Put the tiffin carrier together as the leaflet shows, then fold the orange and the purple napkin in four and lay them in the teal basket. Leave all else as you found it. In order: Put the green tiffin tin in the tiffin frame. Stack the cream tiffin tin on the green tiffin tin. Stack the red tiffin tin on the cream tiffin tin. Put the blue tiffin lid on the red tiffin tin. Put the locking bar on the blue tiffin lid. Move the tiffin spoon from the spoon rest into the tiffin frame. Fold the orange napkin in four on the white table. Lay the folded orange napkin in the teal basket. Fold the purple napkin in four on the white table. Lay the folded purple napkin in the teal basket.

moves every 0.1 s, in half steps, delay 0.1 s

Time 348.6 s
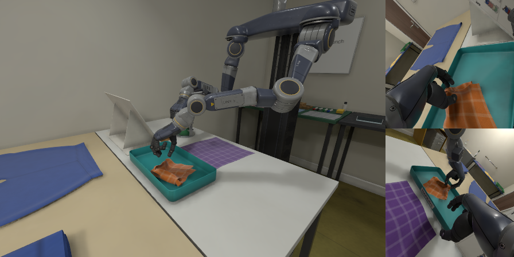C518 R486562460497600492460491409059t515510624i523584625m506584625r490540566l478539559e550541537 L472574409493600500600507497024t515473624i524434625m506433625r490460566l479461559e579516401

L497492480501480504500
L500496488500486502500
L501498494
hold
hold
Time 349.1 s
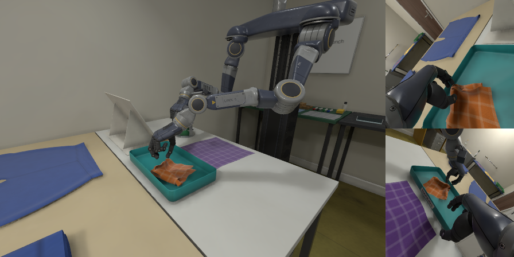C518 R486562460497600492460491409059t515510624i523584625m506584625r490540566l478539559e550541537 L471573404490599498598510515024t515473624i524434625m506433625r490460566l479461559e580517401

hold
L504500499502494502500t500505500i500495500m500495500
L506502497502488502500
L507504491504482499500
L506504489506474499500m500499500
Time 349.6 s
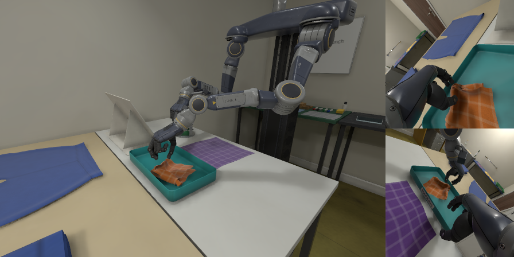C518 R486562460497600492460491409059t515510624i523584625m506584625r490540566l478539559e550541537 L471574403490599499597510521033t515477624i524429625m507429625r490460566l479461559e580518402

L508506487506470501500
L508508485506468501500e497502507
L508508485508466501500
L508508485508466501500
L510510486506466499500
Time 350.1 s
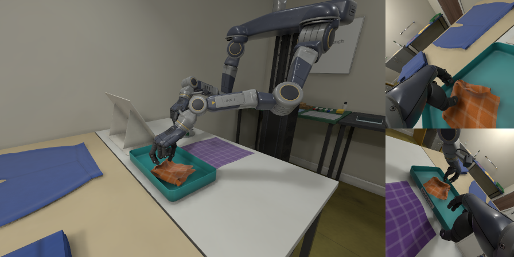C518 R486562460497600492460491409059t515510624i523584625m506584625r490540566l478539559e550541537 L472576399489599503587508549034t515478624i524429625m507428625r490460566l479461559e580519404

L508508485506466499500
L506508487506470501500
L508510487506472501500
L507516493504480499500
L505520495502488500500
